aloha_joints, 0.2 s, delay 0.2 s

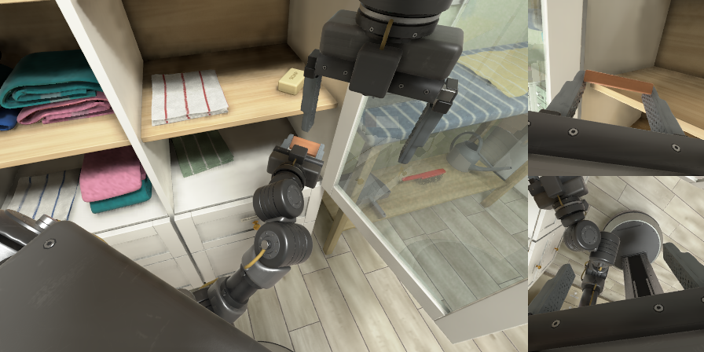R joints 154 -7 -116 98 -39 57 -152, 382 55 443, 0 0 -100, 0 -100 0, 110. L joints 10 -7 -31 126 57 -42 136, 577 172 222, 98 13 -15, -12 99 8, 69. Torso joints 633. Camera 118 37 643, 58 31 -76, 48 -88 0
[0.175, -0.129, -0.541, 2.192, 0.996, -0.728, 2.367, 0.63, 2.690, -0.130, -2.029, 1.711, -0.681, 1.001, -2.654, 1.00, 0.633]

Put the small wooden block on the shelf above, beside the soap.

[0.402, -0.112, -0.448, 2.263, 1.020, -1.052, 2.283, 0.48, 2.689, -0.132, -2.029, 1.711, -0.680, 1.000, -2.654, 1.00, 0.633]
